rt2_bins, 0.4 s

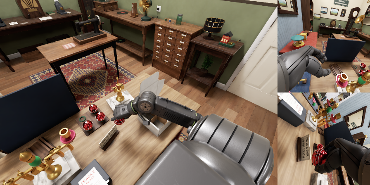R 429 -224 157, 38 -4 -92, 46 88 15, 35, tips 13 7 105, 12 72 105, 5 38 52, -9 35 47, -18 35 43. L 460 343 341, 19 -72 -67, -97 -26 0, 26, tips 12 -20 105, 20 -58 105, 5 -59 105, -9 -34 55, -18 -33 50. Base. Head -43 45. Camera 111 -55 692, 51 -49 -71, -69 -73 0

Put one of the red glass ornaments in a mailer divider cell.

0 89 64 127 136 135 114 192 128 128 128 128 128 128 128 128 128 128 128 128 128 128 128 128 128 128 128 128 128 173 128 128 128 128 128 128 128 128 128 128 128 128 128 128 128 128 128 128 128 128
